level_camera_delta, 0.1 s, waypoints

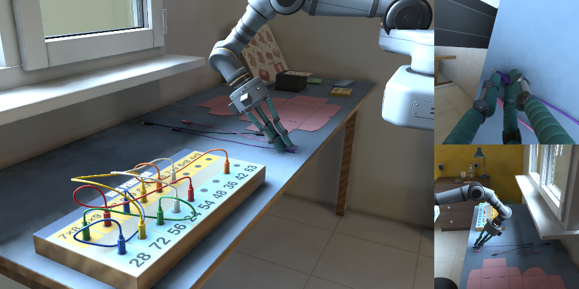R 187 409 1098, 56 78 -29, -75 32 -58, 20. Camera 430, 0 35 94, 100 0 0

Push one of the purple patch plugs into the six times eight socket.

R503503500501500499481
